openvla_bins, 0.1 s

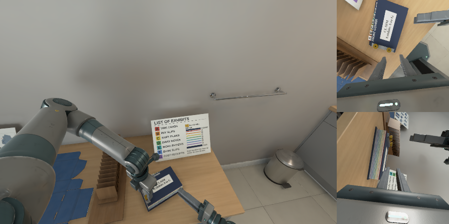R 64 419 697, -76 -34 55, -4 -82 -56, 24. L -108 380 628, 1 81 59, 81 34 -48, 50. Base. Camera 852, 0 -81 -59

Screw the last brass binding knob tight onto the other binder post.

128 128 128 128 128 128 48 129 126 122 129 126 127 99 128 128 128
